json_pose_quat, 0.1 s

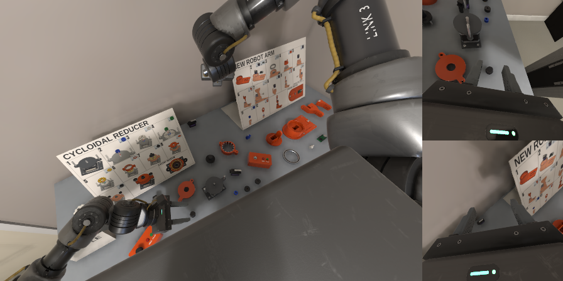R 616 -299 348, 68 -32 -66, -43 -90 0, 76. L 258 7 79, -18 -74 -64, -97 23 0, 44. Base. Camera 115 -32 715, 51 -25 -82, -44 -90 0
{"right": {"position": [0.616, -0.299, 0.348], "rotation": [0.090, 0.888, -0.204, 0.402], "gripper": 0.076}, "left": {"position": [0.258, 0.007, 0.079], "rotation": [0.332, 0.562, -0.711, 0.261], "gripper": 0.044}, "base": [0.000, 0.000, 0.000]}

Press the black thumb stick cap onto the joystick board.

{"right": {"position": [0.617, -0.299, 0.348]}}
